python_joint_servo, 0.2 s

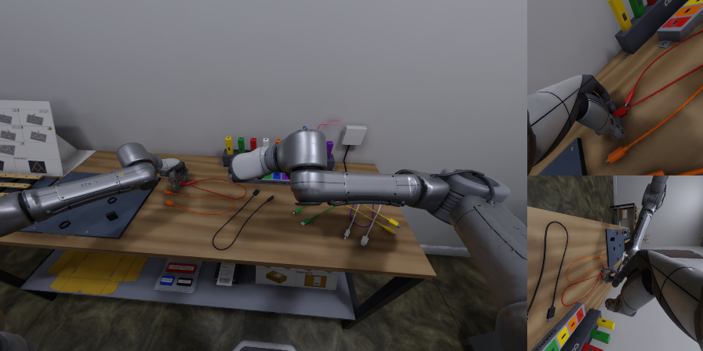R joints 66 39 -65 130 41 -53 -16, 550 96 186, 69 25 -67, -34 94 0, 15, tips 15 29 134, 17 72 135, 7 47 81, -11 43 72. L joints 40 71 -55 105 52 -46 40, 668 384 4, 0 -1 -100, -98 22 0, 4, tips 17 -36 123, 19 -66 124, 7 -47 80, -11 -43 72. Torso joints 652. Base. Head 4 42. Camera 138 8 557, 74 5 -67, 7 -100 0
right.servo_j([1.149, 0.677, -1.140, 2.272, 0.708, -0.929, -0.279])
right.gripper.move(0.015)
right.move_thumb(0.015, 0.029, 0.134)
right.move_index(0.017, 0.072, 0.135)
right.move_middle(0.007, 0.047, 0.081)
right.move_ring(-0.011, 0.043, 0.072)
left.servo_j([0.697, 1.238, -0.953, 1.835, 0.900, -0.810, 0.692])
left.gripper.move(0.004)
left.move_thumb(0.017, -0.036, 0.123)
left.move_index(0.019, -0.066, 0.124)
left.move_middle(0.007, -0.047, 0.080)
left.move_ring(-0.011, -0.043, 0.072)
torso.move(0.652)
base.move(0.000, 0.000, 0.000)
head.move(0.074, 0.737)

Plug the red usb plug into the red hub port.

right.move_index(0.016, 0.073, 0.136)
right.move_middle(0.006, 0.047, 0.081)
left.servo_j([0.697, 1.236, -0.955, 1.834, 0.901, -0.811, 0.691])
left.gripper.move(0.000)
left.move_thumb(0.018, -0.045, 0.119)
left.move_index(0.020, -0.058, 0.119)
left.move_middle(0.007, -0.047, 0.077)
left.move_ring(-0.011, -0.043, 0.069)
head.move(0.073, 0.737)
